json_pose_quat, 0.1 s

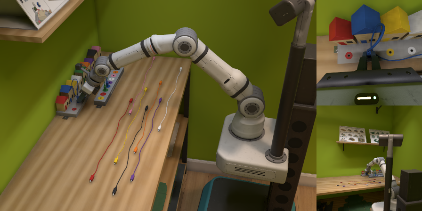R 821 122 39, 57 4 -82, 7 -100 0, 10. Base. Camera 44 1519 1080, 23 -79 -57, -96 -27 -1
{"arm": {"position": [0.821, 0.122, 0.039], "rotation": [0.009, -0.954, -0.036, -0.299], "gripper": 0.010}, "base": [0.000, 0.000, 0.000]}

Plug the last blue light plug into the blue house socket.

{"arm": {"position": [0.821, 0.122, 0.040], "rotation": [0.009, -0.953, -0.036, -0.299], "gripper": 0.022}}
